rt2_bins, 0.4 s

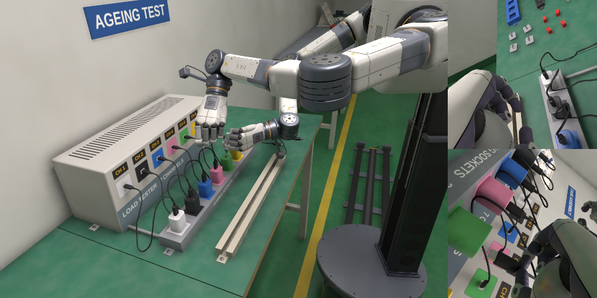R 604 136 143, 95 -31 -7, 31 95 0, 0, tips 17 38 107, 19 51 109, 7 45 63, -10 43 56, -22 42 51. L 629 302 216, 12 -1 -99, -9 -100 0, 10, tips 18 -29 107, 17 -65 108, 6 -44 74, -10 -40 66, -21 -39 59. Base. Camera 459 1022 608, 14 -86 -49, -99 -12 -7

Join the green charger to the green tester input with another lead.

0 129 131 127 133 122 133 255 128 128 128 128 128 128 128 128 128 128 128 128 128 128 128 128 128 128 128 128 128 228 128 128 128 128 128 128 128 128 128 128 128 128 128 128 128 128 128 128
